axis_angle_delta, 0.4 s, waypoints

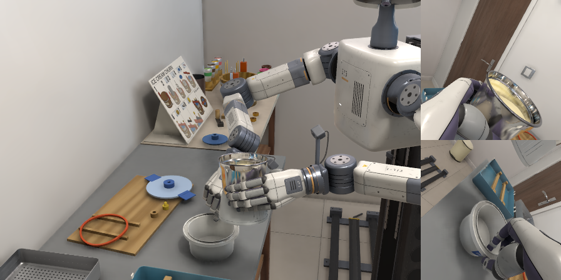R 550 52 69, 28 -10 -96, 56 82 8, 3, tips 15 32 124, 16 57 125, 7 44 67, -10 40 59, -21 40 53. L 545 254 268, 68 -66 -34, -73 -64 -22, 87, tips 19 8 124, 19 -95 125, 3 -93 126, -13 -97 122, -28 -94 108. Base. Camera 843 1175 799, -22 -89 -40, -97 25 -3

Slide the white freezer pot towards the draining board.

right position: -2.4 -6.2 0.0; rotation: -0.67 0.73 0.14 0.1; gripper: 0.0; thumb: 0.1 1.2 -0.3; index: 0.2 -1.2 -0.4; middle: 0.0 0.0 -0.4; ring: 0.0 0.1 -0.2; little: 0.0 0.1 -0.3
left position: -0.1 0.0 0.2; gripper: 7.2; thumb: -0.2 -5.2 0.0; index: 0.1 2.9 -0.1; middle: 0.1 1.7 -0.2; ring: 0.1 0.6 0.0; little: 0.1 0.4 0.1
